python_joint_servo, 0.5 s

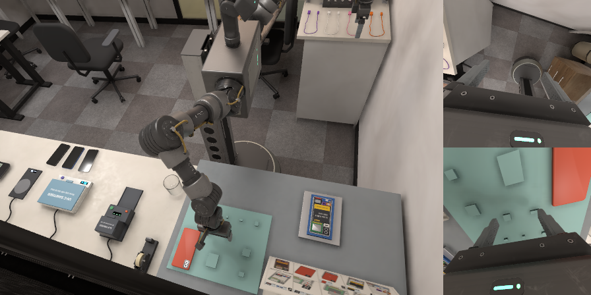R joints 26 128 -77 110 -38 18 -2, 121 -699 66, 0 0 -100, -100 3 0, 82. L joints 139 23 -134 82 -77 46 137, 560 303 302, 0 0 -100, 0 -100 0, 110. Torso joints 719. Base. Camera 364 -984 1128, -26 52 -81, 96 25 -14
right.servo_j([0.452, 2.226, -1.349, 1.919, -0.657, 0.316, -0.039])
right.gripper.move(0.082)
left.servo_j([2.419, 0.409, -2.339, 1.437, -1.351, 0.797, 2.383])
left.gripper.move(0.110)
torso.move(0.719)
base.move(0.000, 0.000, 0.000)

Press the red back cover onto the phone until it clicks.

right.servo_j([0.554, 2.248, -1.682, 1.716, -0.518, 0.436, -0.283])
left.servo_j([2.418, 0.407, -2.339, 1.436, -1.351, 0.796, 2.383])
